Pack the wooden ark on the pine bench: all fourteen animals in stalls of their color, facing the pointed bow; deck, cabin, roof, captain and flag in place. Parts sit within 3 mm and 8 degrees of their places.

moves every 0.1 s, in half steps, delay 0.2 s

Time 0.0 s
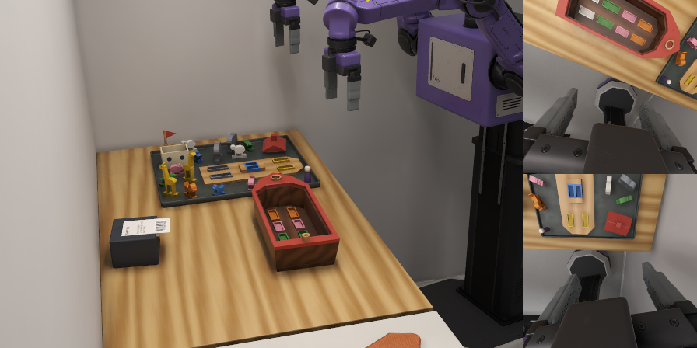C524 R508646805500600500458500591094e592581803 L538649680500600500458500591094e620590699

hold
R500494500 L500494500
R500482500e500482500 L500482500e500482500
R500464500e500464500 L500464500e500464500
R500446500e500448500 L501446502e500448500
R503434501e501442502 L501434502e500444500
R503434501e502442503 L501434502e500444500
R500438500e501444502 L500438500e500444500
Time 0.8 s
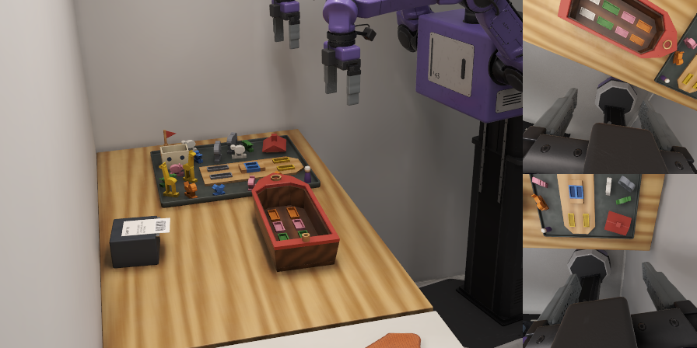C524 R508641805500600500458500591094e592577803 L538644680500600500458500591094e620586699

R500444500e500444500 L500444500e500444500
R499446498e500444500 L499446498e500444500
R500452500e499444498 L500454500e500444500
R500468500e498456497 L500468500e500454500
hold
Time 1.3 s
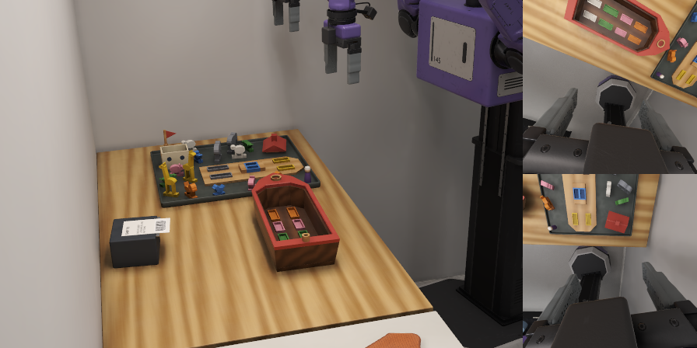C524 R508629805500600500458500591094e592565803 L538631680500600500458500591094e620575699

hold
hold
hold
hold
hold
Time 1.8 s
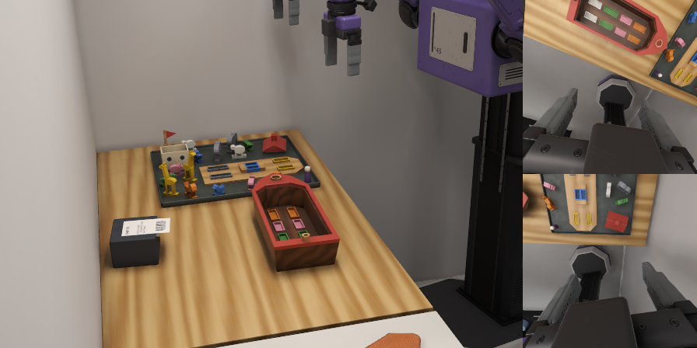C524 R508625805500600500458500591094e591560803 L538627680500600500458500591094e620569699

B501500501
B505500509
B513500524
R497500495 L500502496 B522501541
B530501555
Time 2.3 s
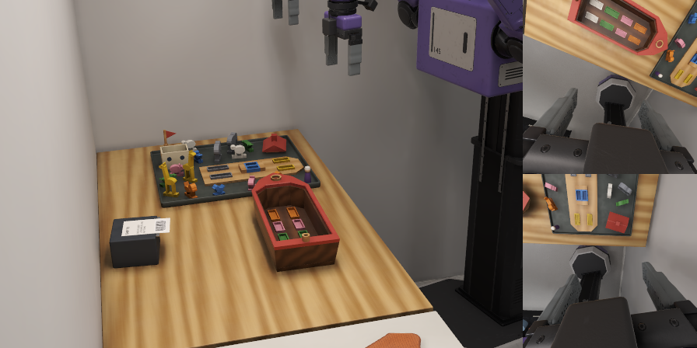C524 R506624802500600500456500590094e589560800 L539627677500600500456500590094e620569698

L497506488 B535502565
R496500490 B539503572
L502500496 B541503577
B542503574
B539503570
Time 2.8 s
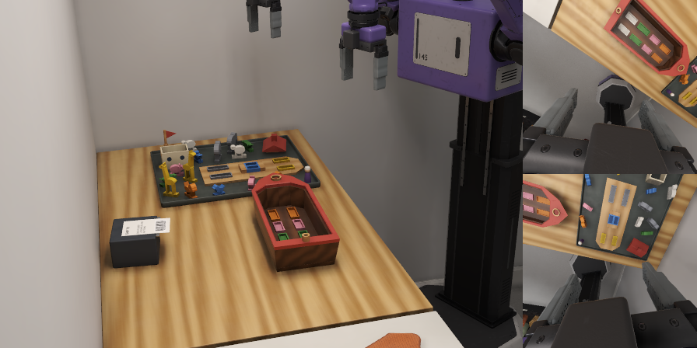C524 R489625757500600500436500577094e571560776 L551627643500600500436500577094e625569683

B534502562
B527501549
R504498507 B520501534
L501494509 B511501520
hold
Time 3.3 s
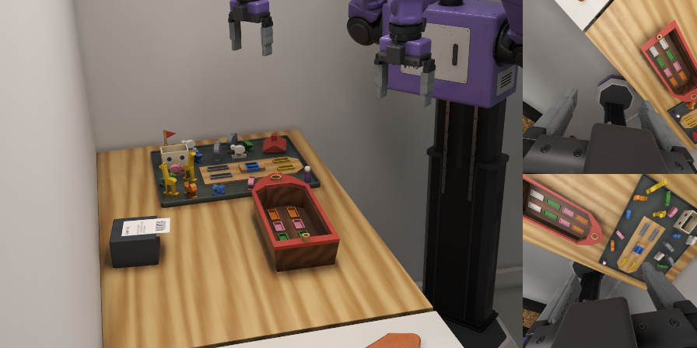C524 R484625716500600501422500563094e560560751 L566628616500600500422500563094e631569671

R502498511 L498496508
hold
hold
hold
R500500496
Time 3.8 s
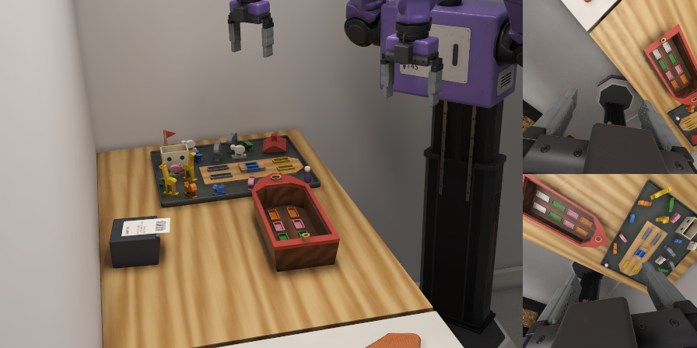C524 R484624715500600500422500562094e560560750 L567627617500600500422500562094e631569671

hold
hold
hold
hold
hold
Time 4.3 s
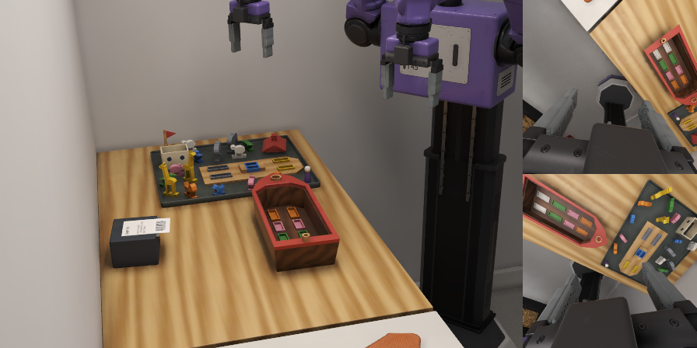C524 R484624715500600500422500562094e559560750 L567627616500600500422500562094e631569671

R497504499500504500500
R483526503500520500500
R463552509500540500460
R443582514500562500460
R428602516500578500460
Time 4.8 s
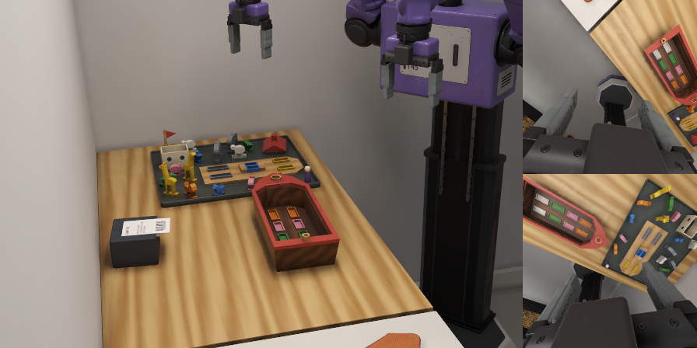C524 R482628715500600500427500569077e558561749 L568627616500600500422500562094e631569671

R419614517500586500476
R417618518501590502500e426556451
R418616519501590502500e422562454
R418616519499590503500e421568459
R418616519499590503500e417574468
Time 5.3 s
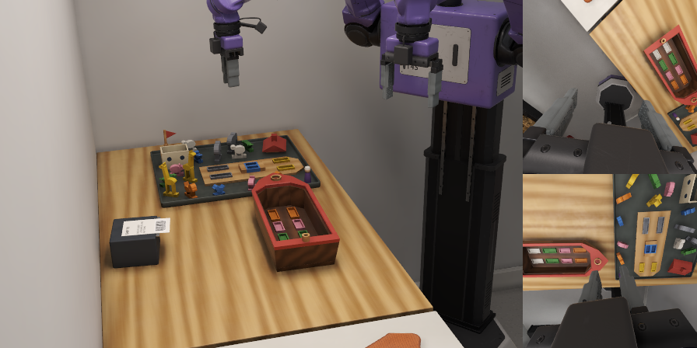C524 R468647718501600500471500596030e546567742 L567627616500600500422500562094e631569671

R417618518499590503500e416580474
R417620518501590502500e416588481
R417622518499590503500e416594488
R418628519499590503500e415606495
R420632518499590503500
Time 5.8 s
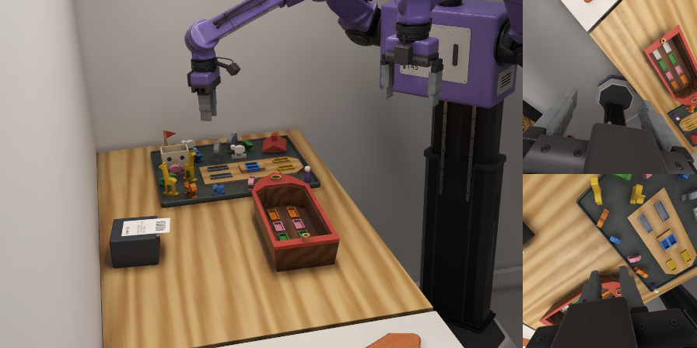C524 R451671721501600501534499594030e529583735 L567627616500600500422500562094e631569671

R428630516499580503500
R440620513499566503500
R460584508499544503500
hold
hold
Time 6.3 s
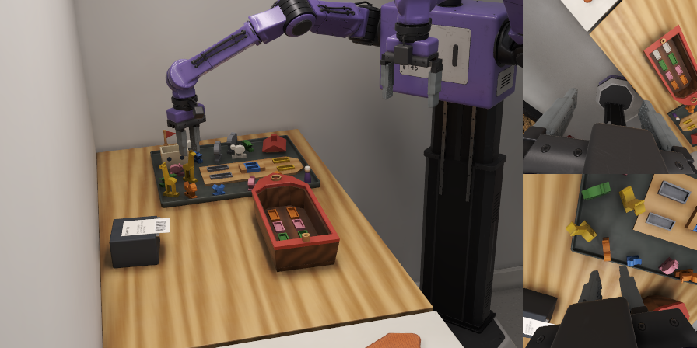C524 R436699725501600501581499559030e511609737 L567627616500600500422500562094e631569671

hold
R502500499
hold
R500516500
R501538502
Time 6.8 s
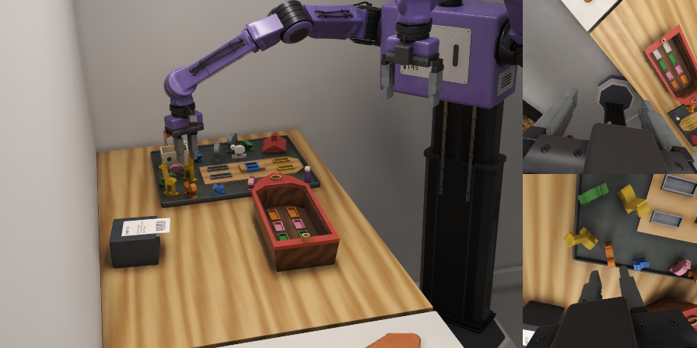C524 R435700725500600500583500556030e510610737 L567627616500600500422500562094e631569671

R503562501
R501574502
R500580500
R500580500
R500572500
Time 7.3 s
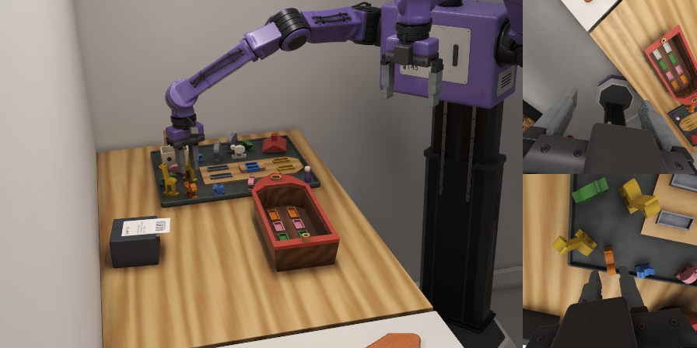C524 R435712725500600501583500556030e508617738 L567627616500600500422500562094e631569671

R501558502
R500542500
R500526500
hold
hold
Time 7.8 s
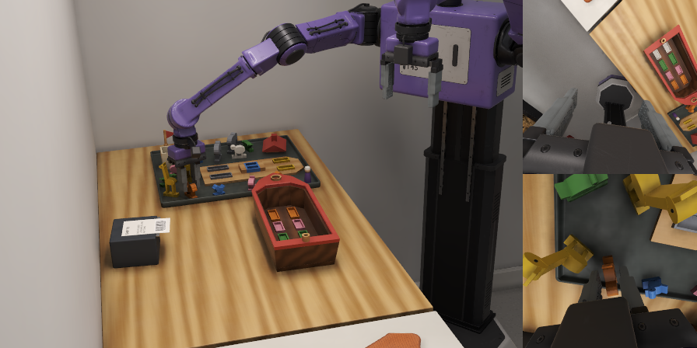C524 R435723725500600500583500556030e506626739 L567627616500600500422500562094e631569671

hold
R500500500500500500471
hold
hold
hold
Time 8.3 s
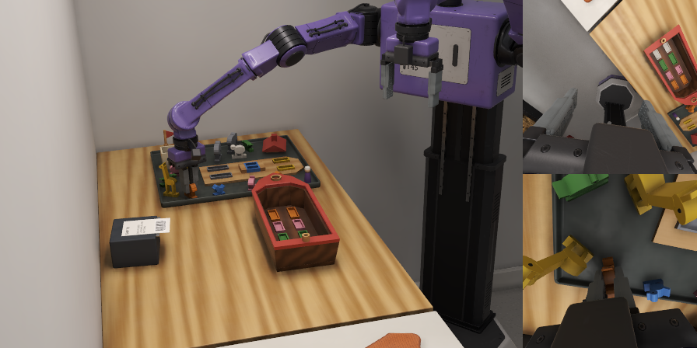C524 R435724725500600500583500556015e506627739 L567627616500600500422500562094e631569671

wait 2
R500468500e506478491
R502434499500498500500e516448483
R511400491500484500500e523418477
R527388483500468500500e532406471
R544406473500444500500e541412468
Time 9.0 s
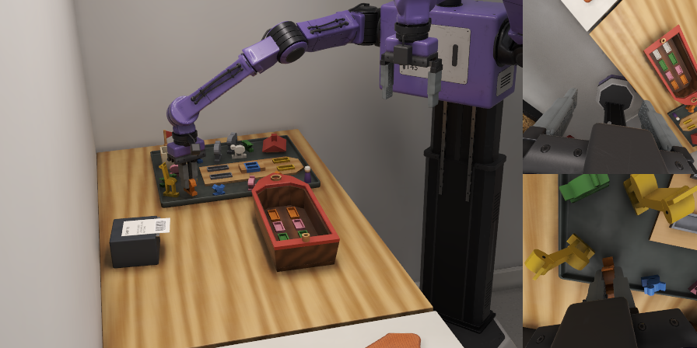C524 R435716725500600500582500558015e508620737 L567627616500600500422500562094e631569671

R558432465502426499500
R566460458502414499500
R568474454502408499500
R568482454501408497500
R571484455501408497500e546460479
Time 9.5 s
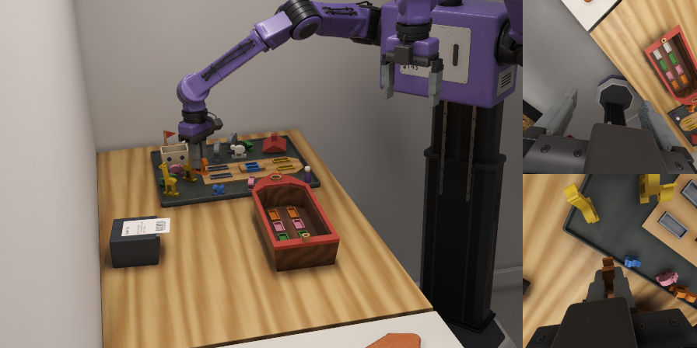C524 R446702718499600500544500590015e518604731 L567627616500600500422500562094e631569671

R571486455501408497500e548466478
R571486455500406500500
R570488453500406500500
R568488454500408500500
R569488456502408499500
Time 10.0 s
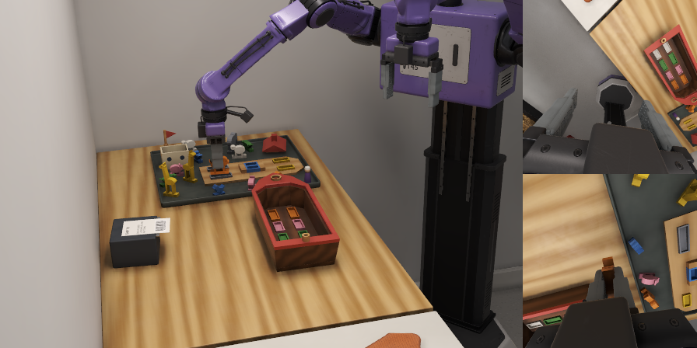C524 R460699708500600500480500598015e527597727 L567627616500600500422500562094e631569671

R569488456502408499500
R569492456500408500500
R569496456499408498500
R569502456499408498500e519476505
R568504454500408500500e518480503
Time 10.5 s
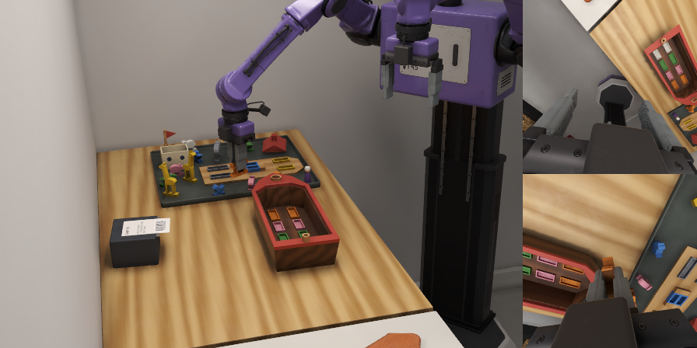C524 R474697700499600500424500565015e535590726 L567627616500600500422500562094e631569671

R568508454500408500500e515484502
R568512454500408500500e506486506
R566524458500412500500e498496504
R560534461500420500500
R542530472500446500500
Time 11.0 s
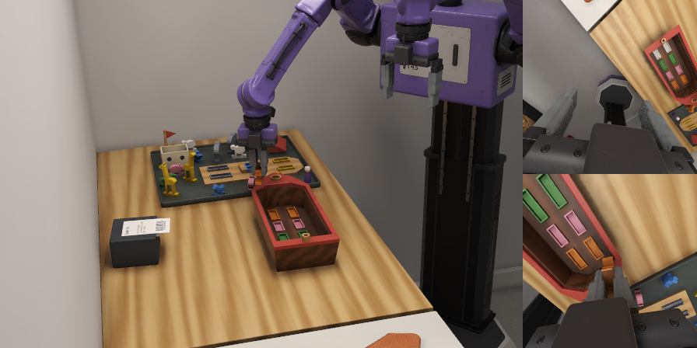C524 R488699690500600500400500506015e537587727 L567627616500600500422500562094e631569671

hold
R506504494499490498500
hold
R501500502
hold
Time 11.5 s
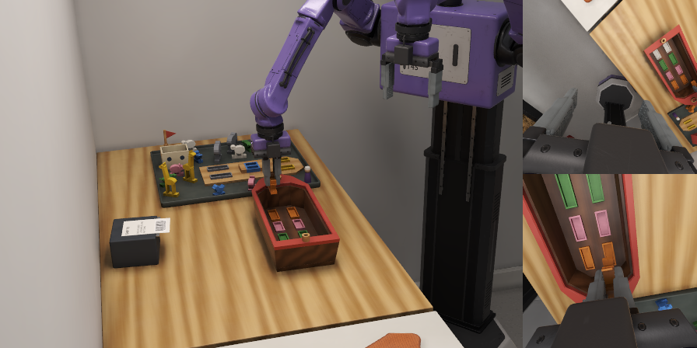C524 R494703687500600500402500482015e537588726 L567627616500600500422500562094e631569671

R500514500
R502540499
R502564499
R500580500
R500576500
